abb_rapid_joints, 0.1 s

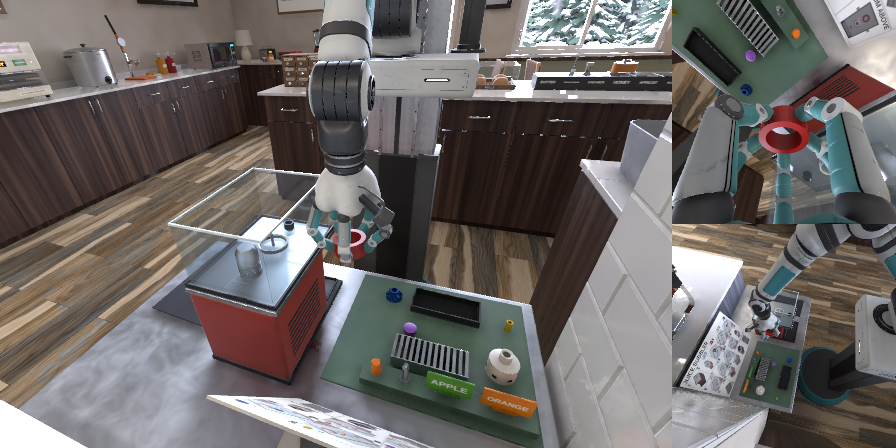R joints -6 45 103 -1 40 102, 548 47 260, -14 -3 -99, -9 -99 4, 51, tips 0 -34 145, 32 -10 145, 20 26 144, -20 27 144, -31 -10 144. Torso joints 847. Base. Camera 976 197 576, -79 -32 -53, -35 93 -4
MoveAbsJ [-5.7,45.4,103.1,-0.9,39.6,101.9], vmax, fine, tool0;
g_MoveTo 50.7;
Set_thumb [0.0,-34.1,144.6];
Set_index [31.9,-9.6,144.5];
Set_middle [19.7,26.3,144.2];
Set_ring [-19.8,26.5,144.2];
Set_little [-31.0,-9.9,144.2];
Set_torso [847.0];
Set_base [0.0,0.0,0.0];

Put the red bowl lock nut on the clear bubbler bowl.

MoveAbsJ [-4.4,39.0,104.1,-1.5,43.3,86.9], vmax, fine, tool0;
g_MoveTo 36.2;
Set_thumb [0.0,-4.3,128.1];
Set_index [-8.1,1.4,117.5];
Set_middle [-4.5,-6.0,118.5];
Set_ring [4.8,-5.7,118.7];
Set_little [7.2,2.2,118.5];
Set_base [0.0,-0.2,0.0];
